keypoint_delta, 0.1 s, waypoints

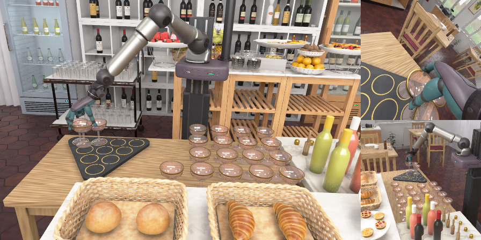R -415 497 1075, 0 100 0, -95 0 -31, 87, tips 15 -7 125, 24 99 126, 6 91 126, -10 42 56, -22 42 51. Base. Camera 639, 1 39 92, 100 -4 0

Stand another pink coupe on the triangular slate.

R493507502486500495515500506t500520504i500493502m500489499r500500500l500500500 B500500500
